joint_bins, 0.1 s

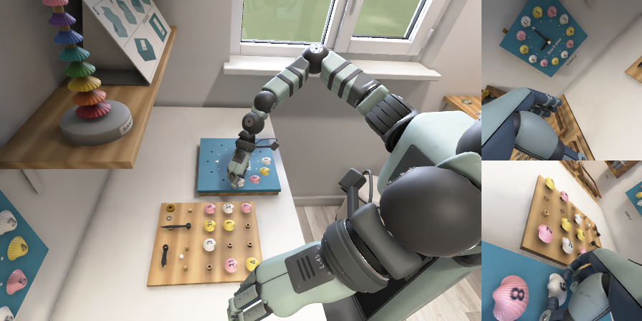R joints 125 66 35 110 28 -12 -97, 466 -273 34, 0 0 -100, 63 78 0, 17, tips 13 18 91, 14 59 92, 5 37 56, -8 35 51. L joints 151 32 56 96 67 -18 -29, 527 194 334, 0 0 -100, -100 0 0, 81, tips 13 10 103, 18 -89 104, 3 -89 105, -11 -90 102. Torso joints 671. Base. Camera 615 303 672, -19 -72 -67, -98 19 7

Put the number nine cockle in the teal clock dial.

128 128 128 128 128 128 128 9 128 128 128 128 128 128 128 128 128 128 128 128 128 128 128 128 128 128 128 255 128 128 128 128 128 128 128 128 128 128 128 128 128 128 128 128
